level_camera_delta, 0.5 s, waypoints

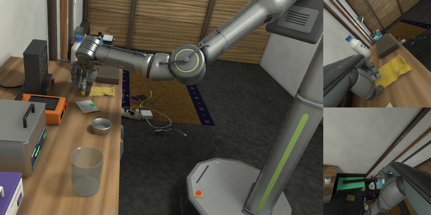R 53 -360 1465, 0 100 0, -87 0 50, 114, tips 18 -13 147, 25 124 148, 5 125 149, -15 125 145, -33 123 122. L -210 546 1007, -7 100 4, 27 6 -96, 20, tips 18 -37 147, 25 -74 149, 5 -75 149, -15 -75 145, -32 -77 130. Camera 1365, 8 50 86, 99 -17 0

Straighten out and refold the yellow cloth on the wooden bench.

R499500500t500500500 L500502500501500500480t501486497i499509498m500507499r500508500l500507500
